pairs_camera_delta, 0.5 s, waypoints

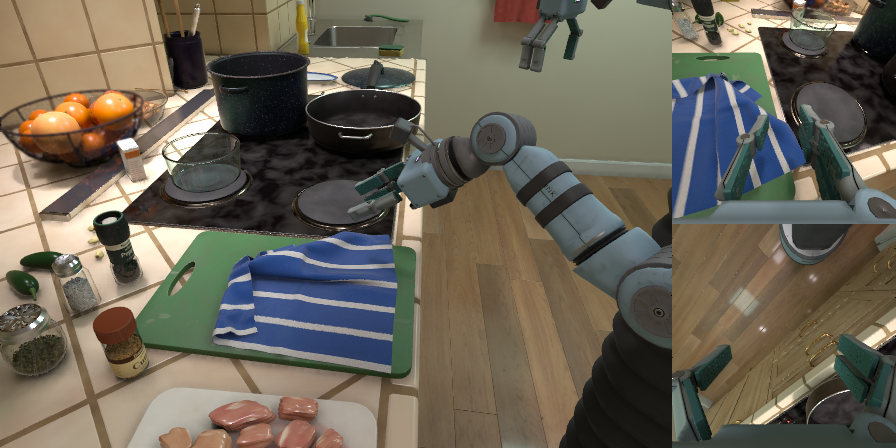R 435 -325 929, 2 84 55, -82 33 -47, 120. L 46 -35 706, -67 29 68, 40 -63 66, 39. Camera 1376, -2 -84 -55

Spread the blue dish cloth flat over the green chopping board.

R: position x=-1 y=+0 z=+0 rotation rx=+0.0 ry=+0.0 rz=-0.1 | L: position x=-140 y=-20 z=-60 rotation rx=-0.9 ry=-6.1 rz=+0.3 grip=+12
